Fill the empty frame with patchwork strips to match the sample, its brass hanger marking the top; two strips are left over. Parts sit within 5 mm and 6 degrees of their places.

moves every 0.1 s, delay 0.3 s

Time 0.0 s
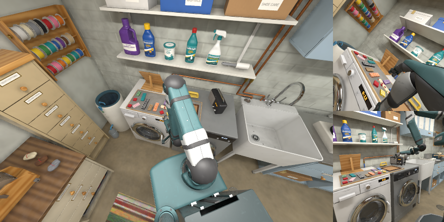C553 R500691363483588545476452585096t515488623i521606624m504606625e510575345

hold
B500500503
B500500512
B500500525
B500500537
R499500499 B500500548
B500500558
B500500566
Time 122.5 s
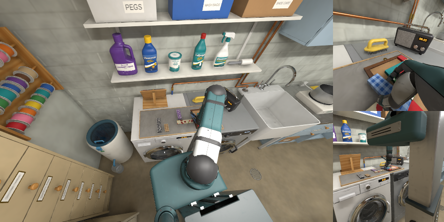C553 R574725405469587537581504558025t515518624i516573625m506544566e563593350

hold
Rt500503500i500496500
Rt500501500i500499500
Rt500499500i500501500
Rt500497500i500503500
Rt500495500i500505500
Rt499494500i500507500m500499504
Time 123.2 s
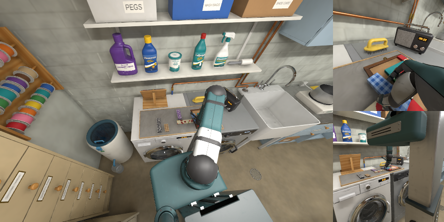C553 R574725404469587537581504558026t516518625i515574625m506544566e563593350

Rt499496500m500499505
Ri500503500m500500506
Rm500500504
R499498503503497496500m500500503
R497496506506494493500
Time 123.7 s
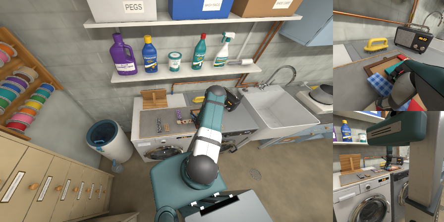C553 R574725404469587537581504558034t516512625i515581625m506544571e563593350

R495496507507493491500m500500501
R496496507507494491500
R498497504505496494500
R501499502
R504501501501501500500
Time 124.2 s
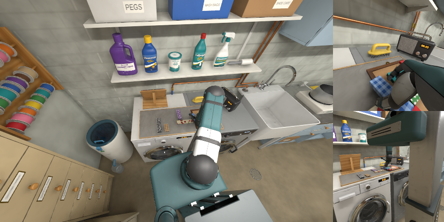C553 R573723407475587543575489565035t515512625i515581625m506544574e562595351

R508501501
R510501500500502500500
R511501500500502500500
R510501500500502500500
R509501500500502500500
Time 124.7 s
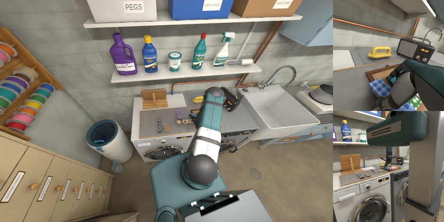C553 R576723408477587545575486564035t515512625i515581625m506544574e563596350

R508502500
R507502500500501500500
hold
R501499500
R497497500t499501499
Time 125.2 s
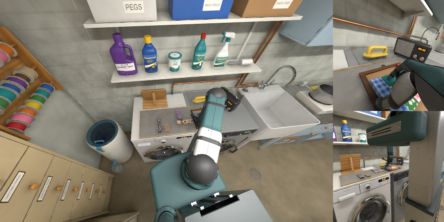C553 R580724408479587545577487562035t515512625i515581625m506544574e565597350

R496495500t499502499
R500492500
R506491500500501500500
R512494501500502500500t500499500
R513499501500502500500
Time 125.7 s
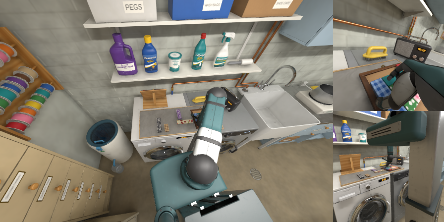C553 R580722408478586545577487562034t515513624i515581625m506544574e565595349

R509504501
R504507500500501500500
hold
R501502499
hold
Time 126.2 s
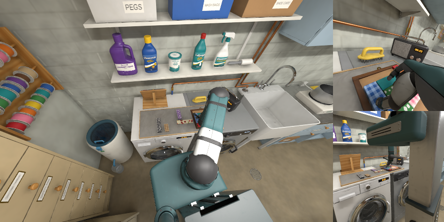C553 R584722408480586546579487560034t515513624i515581625m506544574e567596349

hold
R494494498497497498500t499501500
R486487496493493496500t499506500i500494500
R477482495490488494500t500513499i501488499m500500497
R470483493487484492500t501520497i502481497
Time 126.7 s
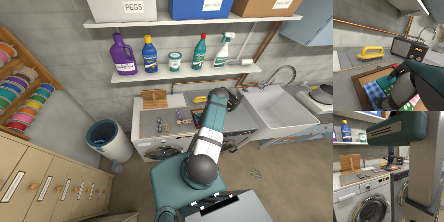C553 R583722408480587544578487561034t515513624i515581625m506544574e567595349

R467487492486480490500t500499500i500502500m500500501
R467492492487479489500t500493501m500500502
R467496492489478488500
R467499492490477488500m500500501
R468501492492477488500
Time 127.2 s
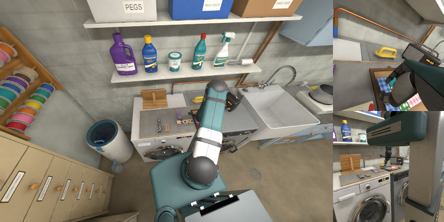C553 R570715403485597519555492583022t515521623i516573625m506543573e559581348

R470503492493477488500
R471507492494477488500
R471512492496477488500
R475514493497480489500
R481514494498485492500
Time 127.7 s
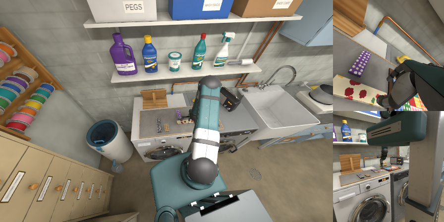C553 R555716398504600502514497599028t515517624i515577625m506543574e549578349

R489508497499492496500
R495503499500497499500
hold
hold
R499506500
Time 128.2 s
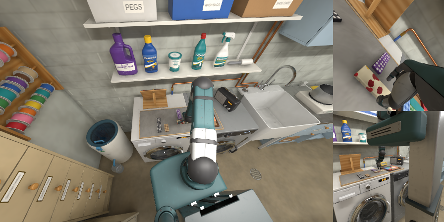C553 R547722395516599501491500600028t515517624i515577625m506543574e544582351

R499512500
R500514500
R500512500
R500507500
R500503500
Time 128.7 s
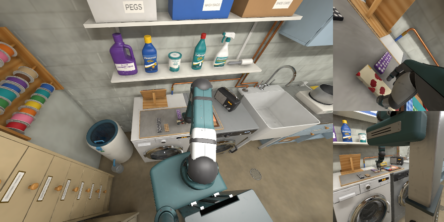C553 R547725395515599501491500600028t515517624i515577625m506543574e544586353

hold
hold
Rt500506500i500495500
hold
hold
Rt500504500i500496500
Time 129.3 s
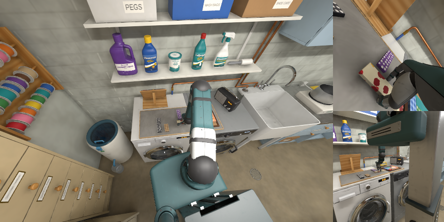C553 R547727396515599501491500600028t515517624i515577625m506543574e544588353

Rt500501500i500498500
Rt500504499i500495499m500500497
hold
Rt500505499i500494499m500500497
R500499500m500500497
R500491500m500500497
R501481499m500500497
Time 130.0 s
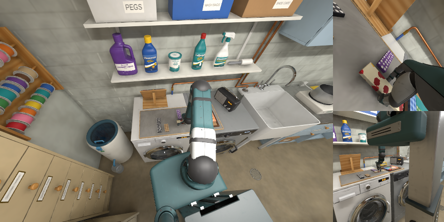C553 R547727396515599501491500600021t515522624i515572625m506543572e544588353

R507473498500499498500m500500497
R514470497500499497500
R525470495500499495500
R536473493501498492500
R545482491501498490500
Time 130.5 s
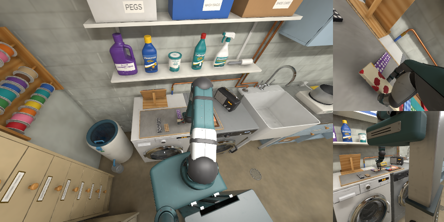C553 R549719395517599502491500600021t515522624i515572625m506544567e545578350

R550492490501498489500
R552498489501499489500
R552500489501500488500
R553501488502500488500
R553501488502500488500
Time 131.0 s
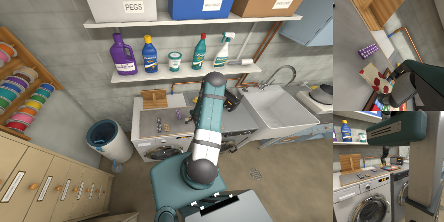C553 R570709391532595504488500599021t515522624i515572625m506544567e557572344

R551503489501501489500
R547505490501501490500
R538507492501501492500
R527508493501501494500
R515505496
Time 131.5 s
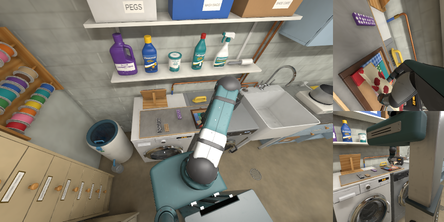C553 R597710385550586506488500599021t515522624i515572625m506544567e571576341

R506502498
R501500499500500499500
hold
hold
R500504500
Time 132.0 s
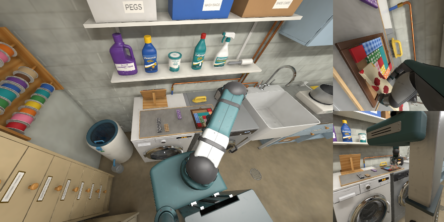C553 R606712383557582506490500599021t515522624i515572625m506544567e575580340

R499509500500499499500
R499511500
R500511500
R500510500
R500510500
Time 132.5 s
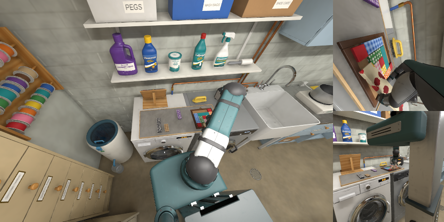C553 R606715383558581507489500599021t515522624i515572625m506544567e576583341

R500510501
R500511500
R499511500
R499510500
R499509500
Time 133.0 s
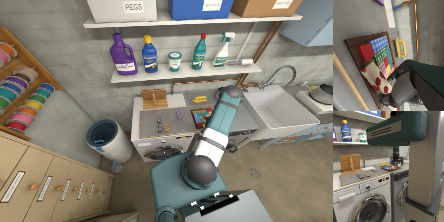C553 R607720383558581507489500599021t515522624i515572625m506544567e577588342

R498507500
R496504499500500501500
R496502499
R497500500500500501500
hold
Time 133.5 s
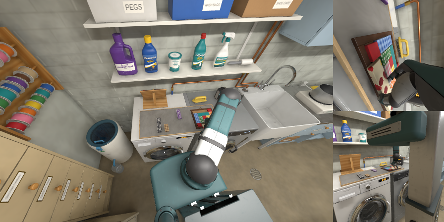C553 R606725383558582507488500599021t515522624i515572625m506544567e577592343

R500500500
hold
Rt500504500i501497500
Rt500501500i500499500
Rt500499500i500501500
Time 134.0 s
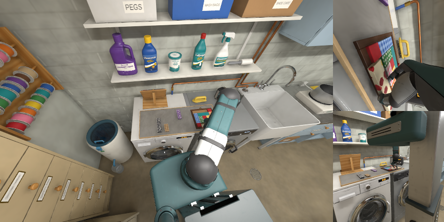C553 R605725383557582506489500599021t515521624i515572625m506544567e577592343

Rt500497500i500503500
Rt500497500
hold
Rm500500503
Rm500500505
R500499500501501500500i500501500m500500506
R501496499507504501500
R501493500512506501500t500499500m500500503
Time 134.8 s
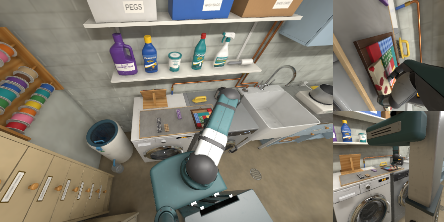C553 R605725383557582506489500599026t515518624i515575625m506543569e577592343

R500495503511505501500
R499498508507502500500
R498501511503500500500
R498502512501499500500
R498502510
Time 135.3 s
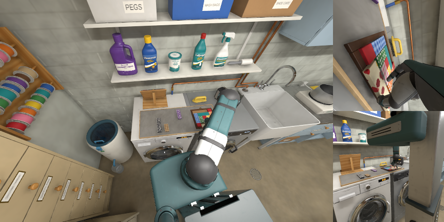C553 R605723385556581515495486599027t515517624i515576625m506543574e577594344

R498501508500499500500
hold
hold
R500498498t501501500
R501496497
